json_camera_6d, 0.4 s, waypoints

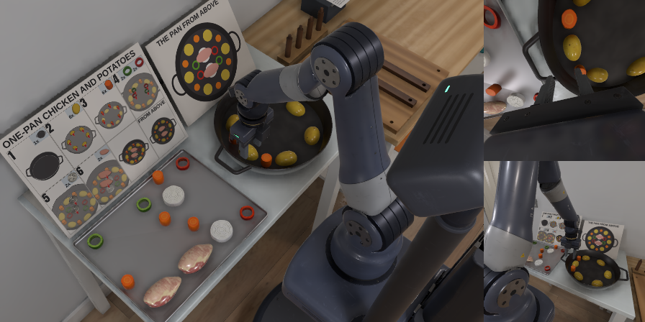R 23 -35 1377, -2 56 83, 66 -62 43, 42. Base. Camera 2072, 1 -56 -83
{"arm": {"position": [0.023, -0.035, 1.377], "rotation": [-0.755, -0.550, 0.357, 0.655, -0.620, 0.431], "gripper": 0.042}, "base": [0.000, 0.000, 0.000]}

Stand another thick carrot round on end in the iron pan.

{"arm": {"position": [-0.139, -0.011, 1.356], "rotation": [-0.755, -0.549, 0.358, 0.655, -0.619, 0.434], "gripper": 0.042}, "base": [0.000, 0.000, 0.000]}
